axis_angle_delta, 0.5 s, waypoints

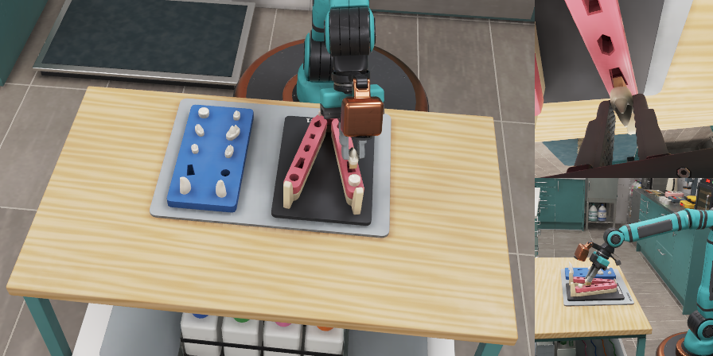R 693 184 954, 46 20 -86, -40 92 0, 18. Camera 1652 317 1983, -62 -20 -76, -29 96 -1

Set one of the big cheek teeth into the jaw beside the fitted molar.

position: 0.0 -0.2 0.0; gripper: 1.4
